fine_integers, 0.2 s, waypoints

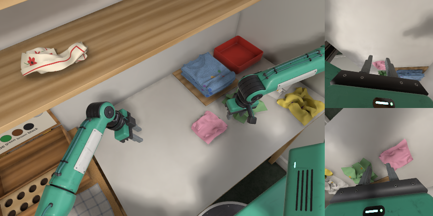R 441 -214 133, 13 -3 -99, 30 95 1, 44. L 574 173 161, -18 -43 -88, 92 -38 0, 38. Base. Camera 134 279 938, 52 -26 -81, -53 -84 -7
44142,-21379,13256,4545,29698,-216,4417,57354,17338,16145,23395,15683,-5830,3842,0,0,0

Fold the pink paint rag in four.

45013,-20746,13056,2540,30022,-151,4417,57427,17449,16232,23454,15618,-5759,3842,0,-4,-4
